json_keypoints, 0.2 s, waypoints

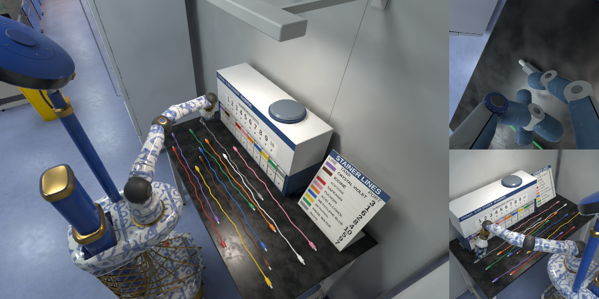R 574 476 902, -1 50 -86, 2 -86 -50, 21, tips 0 28 102, 12 7 147, -12 6 147. Base. Camera 114 -739 1892, 31 64 -70, 88 -47 -3
{"arm": {"points": [575.1, 415.7, 1006.2, 573.4, 493.5, 912.7, 574.3, 458.3, 892.2], "thumb": [0.0, 28.3, 102.1], "index": [11.7, 6.5, 146.6], "middle": [-11.7, 6.5, 146.6]}, "base": [0.0, 0.0, 0.000]}

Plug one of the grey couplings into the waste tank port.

{"arm": {"points": [574.7, 417.0, 1000.9, 573.7, 494.9, 907.5, 574.6, 460.1, 887.1], "thumb": [0.0, 28.0, 101.3], "index": [11.8, 6.8, 146.4], "middle": [-11.8, 6.8, 146.4]}, "base": [0.1, 0.1, 0.000]}
